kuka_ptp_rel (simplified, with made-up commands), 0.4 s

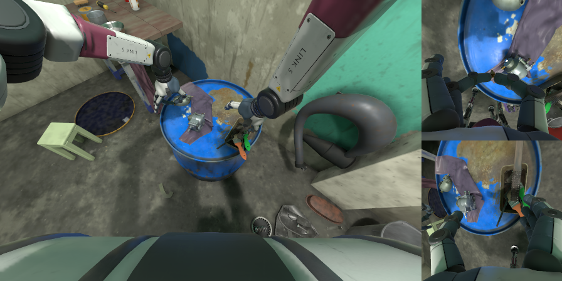R joints 168 -14 7 119 165 -20 -28, 671 -115 222, 46 16 -87, -41 -84 -36, 109, tips 0 -64 145, 23 63 147, 0 62 147, -23 62 147. L joints 136 13 40 62 124 52 -42, 792 174 159, 4 -1 -100, 25 -97 2, 3, tips 0 13 129, 23 -87 140, 0 -8 130, -23 -86 141. Torso joints 11. Camera 329 0 665, 47 0 -88, 1 -100 0

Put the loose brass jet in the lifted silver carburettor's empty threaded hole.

R: GRIP(109.5)
L: PTP_REL {A1 0.75, A2 2.53, A3 -1.49, A4 -1.69, A5 1.88, A6 -0.55, A7 11.45}
L: GRIP(0.2)
